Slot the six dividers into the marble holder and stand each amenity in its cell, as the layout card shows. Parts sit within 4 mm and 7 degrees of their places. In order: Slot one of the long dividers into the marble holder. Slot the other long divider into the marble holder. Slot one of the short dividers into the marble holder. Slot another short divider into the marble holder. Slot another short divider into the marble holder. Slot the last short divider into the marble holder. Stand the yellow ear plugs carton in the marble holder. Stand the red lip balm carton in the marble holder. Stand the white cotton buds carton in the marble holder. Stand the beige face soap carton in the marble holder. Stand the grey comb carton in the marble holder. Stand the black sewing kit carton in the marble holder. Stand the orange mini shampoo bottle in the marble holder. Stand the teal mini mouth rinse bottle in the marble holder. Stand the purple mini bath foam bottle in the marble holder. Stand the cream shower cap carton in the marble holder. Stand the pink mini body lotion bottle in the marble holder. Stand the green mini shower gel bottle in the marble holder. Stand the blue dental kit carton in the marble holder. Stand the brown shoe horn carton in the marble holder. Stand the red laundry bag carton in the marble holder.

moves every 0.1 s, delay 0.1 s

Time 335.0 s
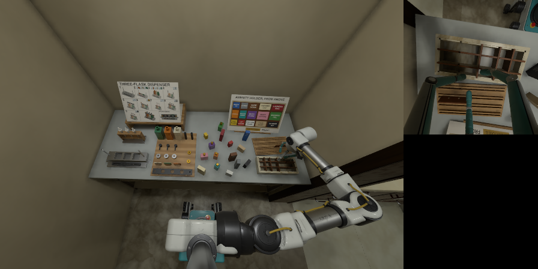C560 R639748355501600499412501548042t500480700i528513702m471513701e641654263

R522498545501562500500
R522503547501561499500i497499499m503499499
R523508547501557499500
R518515538501542499500
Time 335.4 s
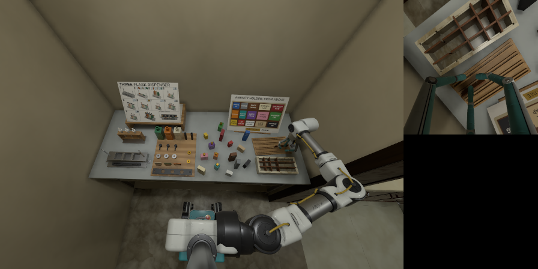C560 R647749371500600499464501593027t500480700i518510700m483510700e636655279

R512518526501526499500
R506514513
hold
hold
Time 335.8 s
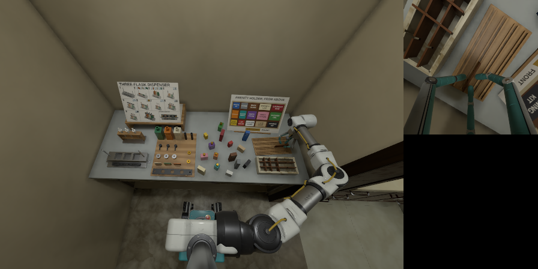C560 R651755380500600499494501600027t500480700i517510700m483510699e630659291

hold
hold
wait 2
R498507500t500506500i495498500m504498500
R498514501e493505512
